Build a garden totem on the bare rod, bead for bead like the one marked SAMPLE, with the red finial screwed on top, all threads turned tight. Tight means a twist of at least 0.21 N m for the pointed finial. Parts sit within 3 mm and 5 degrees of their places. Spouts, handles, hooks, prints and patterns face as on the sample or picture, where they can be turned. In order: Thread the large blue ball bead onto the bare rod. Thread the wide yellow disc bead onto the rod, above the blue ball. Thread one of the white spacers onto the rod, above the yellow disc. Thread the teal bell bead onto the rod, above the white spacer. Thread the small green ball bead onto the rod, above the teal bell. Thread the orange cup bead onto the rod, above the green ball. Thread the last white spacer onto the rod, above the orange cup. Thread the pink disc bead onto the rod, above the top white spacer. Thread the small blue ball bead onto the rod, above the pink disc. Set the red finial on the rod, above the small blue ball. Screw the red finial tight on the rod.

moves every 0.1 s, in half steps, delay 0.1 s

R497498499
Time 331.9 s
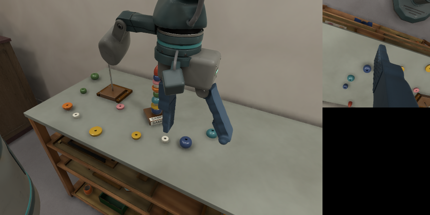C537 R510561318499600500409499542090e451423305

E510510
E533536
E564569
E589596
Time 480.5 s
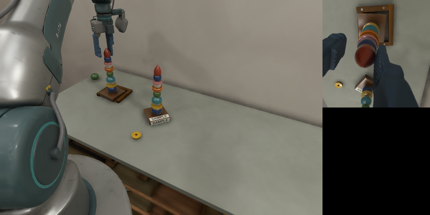C537 R443585471500600499573500568047e448498378

R501496496
R504496498
R506492500
R506486500
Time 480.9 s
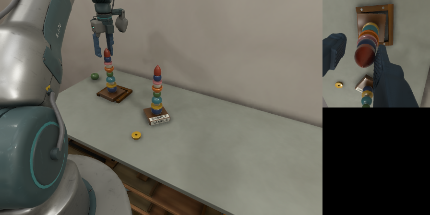C537 R443585471500600499574500567047e448498378

R504470496
R502450491
R502432483500500500523
R503420470
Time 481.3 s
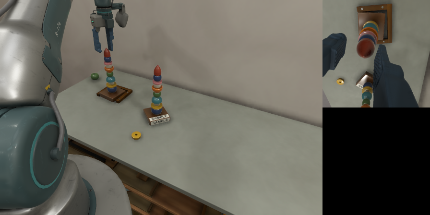C537 R443579471500600499574500567047e449497377

R504422463
R504434460
R504454466
R502470474
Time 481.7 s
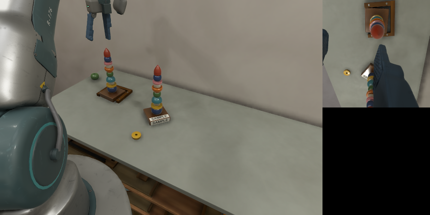C537 R444563464500600499574500567070e449486370

R501484484
R501492493
hold
hold
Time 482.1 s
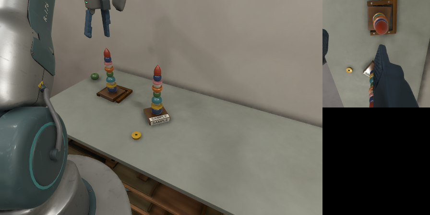C537 R444560462500600499574500567070e449482368

hold
hold
hold
hold
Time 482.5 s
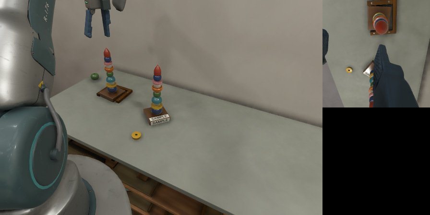C537 R444560462500600499574500567070e449482368

hold
hold
hold
hold
